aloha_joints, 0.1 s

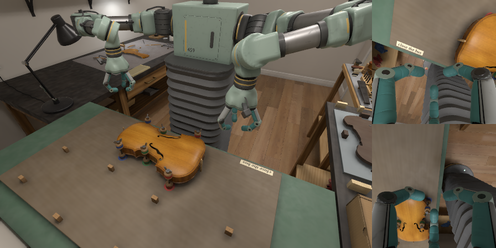R joints 89 62 -86 138 -125 113 66, 340 -261 1010, 0 0 -100, -89 45 0, 40, tips 0 -28 132, 24 14 132, -24 14 133. L joints 120 54 -126 133 -109 83 12, 362 253 1011, 0 0 -100, 79 -61 1, 40, tips 0 28 133, 25 -14 132, -24 -14 132. Torso joints 411. Base. Camera 850 332 1392, -69 -37 -62, -47 88 0
[2.094, 0.939, -2.193, 2.329, -1.898, 1.455, 0.204, 0.28, 0.000, 0.028, 0.133, 0.025, -0.014, 0.132, -0.024, -0.014, 0.132, 1.551, 1.076, -1.496, 2.403, -2.184, 1.970, 1.151, 0.28, 0.000, -0.028, 0.132, 0.024, 0.014, 0.132, -0.024, 0.014, 0.133, 0.411, 0.000, 0.000, 0.000]

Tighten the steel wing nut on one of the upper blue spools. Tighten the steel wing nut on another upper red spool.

[2.095, 0.999, -2.185, 2.379, -1.929, 1.500, 0.188, 0.28, 0.000, 0.028, 0.133, 0.024, -0.014, 0.132, -0.024, -0.014, 0.132, 1.558, 1.104, -1.503, 2.399, -2.186, 1.974, 1.117, 0.29, 0.000, -0.028, 0.132, 0.024, 0.014, 0.133, -0.024, 0.014, 0.133, 0.410, 0.000, 0.000, 0.000]
